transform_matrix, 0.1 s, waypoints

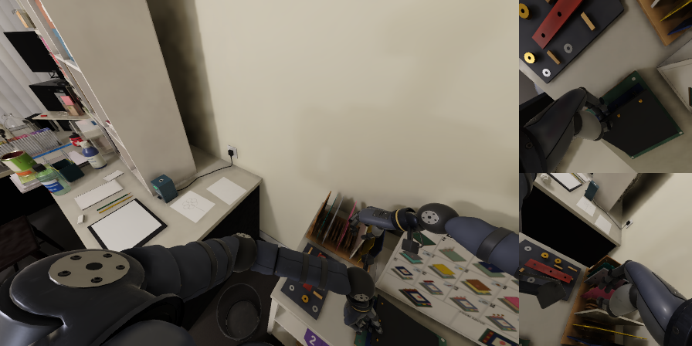R 576 -104 198, 5 2 -100, 29 96 3, 13, tips 15 32 124, 24 60 126, 6 61 125, -10 40 66, -21 39 60. L 382 -213 55, -13 -84 -52, -8 -52 85, 0, tips 14 -40 123, 25 -55 125, 5 -55 125, -10 -43 56, -22 -41 51. Base. Camera 125 41 739, 67 37 -64, 48 -88 0
right matrix: -0.956 0.291 0.047 0.576 0.292 0.956 0.018 -0.104 -0.040 0.031 -0.999 0.198; gripper: 0.013; thumb: 0.015 0.032 0.124; index: 0.024 0.060 0.126; middle: 0.006 0.061 0.125; ring: -0.010 0.040 0.066; little: -0.021 0.039 0.060
left matrix: 0.989 -0.076 -0.129 0.382 -0.150 -0.516 -0.843 -0.213 -0.003 0.853 -0.521 0.055; gripper: 0.000; thumb: 0.014 -0.040 0.123; index: 0.025 -0.055 0.125; middle: 0.005 -0.055 0.125; ring: -0.010 -0.043 0.056; little: -0.022 -0.041 0.051
base: 0.000 0.000 0.000

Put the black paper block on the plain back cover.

right matrix: -0.987 0.113 0.110 0.668 0.120 0.992 0.051 -0.002 -0.104 0.063 -0.993 0.188; thumb: 0.015 0.033 0.124; middle: 0.006 0.060 0.125
left matrix: 0.989 -0.081 -0.125 0.381 -0.149 -0.568 -0.810 -0.212 -0.005 0.819 -0.574 0.053; gripper: 0.001; thumb: 0.016 -0.060 0.115; index: 0.021 -0.043 0.120; middle: 0.005 -0.045 0.121; ring: -0.011 -0.042 0.056
